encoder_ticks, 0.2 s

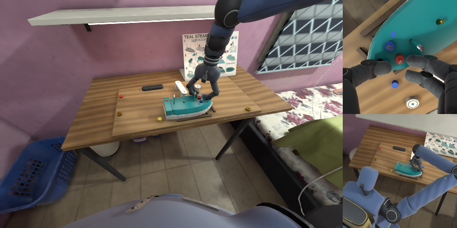R joints 132 35 -121 125 -63 24 112, 617 -129 90, 1 6 -100, 41 91 6, 23, tips 0 -25 158, 15 20 160, -15 20 160. Torso joints 466. Base. Head 3 48. Camera 134 -1 480, 67 3 -74, 5 -100 0
3554,2441,668,3470,1336,2326,3320,23,0,-25,158,15,20,160,-15,20,160,466,0,0,2048,2078,2593

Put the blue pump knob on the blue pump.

3564,2430,645,3424,1322,2345,3272,29,0,-26,158,15,24,160,-15,24,161,464,0,0,2048,2078,2593
